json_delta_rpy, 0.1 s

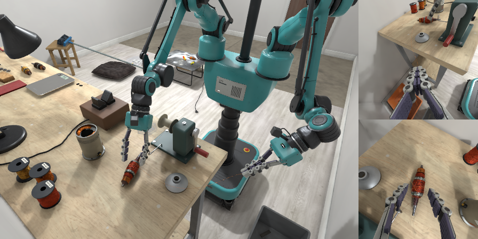R 806 -43 935, 51 19 -84, 34 -94 0, 56. L 638 308 953, 54 -54 -64, -71 -71 0, 0. Camera 1117 377 1514, -63 -45 -63, -59 81 1

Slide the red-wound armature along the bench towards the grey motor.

{"right": {"position": {"x": -4.8, "y": -5.1, "z": 15.8}, "rotation": {"roll": 0.3, "pitch": -1.6, "yaw": 0.0}, "grip": 0.51}, "left": {"grip": 0.26}}
